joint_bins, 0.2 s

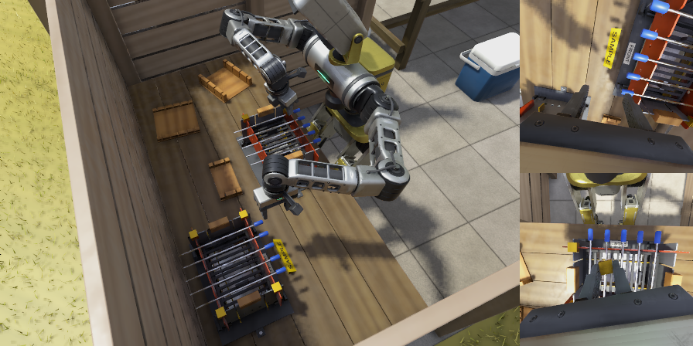R joints 113 11 -87 104 -50 94 -97, 262 16 230, -29 -7 -96, -21 98 -1, 22. L joints 109 57 -95 86 -81 101 -63, 475 337 207, 0 0 -100, 100 -5 0, 60. Torso joints 327. Base. Camera 688 748 1096, -22 -51 -83, -90 44 -4

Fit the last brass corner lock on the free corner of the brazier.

127 101 127 105 128 119 146 0 128 128 128 128 128 128 128 140 128 128 128 128
